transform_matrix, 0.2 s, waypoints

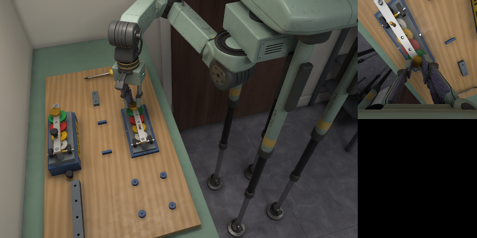R 545 -44 108, 1 0 -100, 84 -55 1, 23. Base. Camera 634 658 791, -22 -63 -74, -95 33 1
matrix: 0.546 0.838 0.009 0.545 0.838 -0.546 0.002 -0.044 0.006 0.007 -1.000 0.108; gripper: 0.023
base: 0.000 0.000 0.000

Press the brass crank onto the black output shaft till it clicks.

matrix: 0.545 0.838 0.000 0.545 0.838 -0.545 0.001 -0.044 0.001 0.000 -1.000 0.092; gripper: 0.022
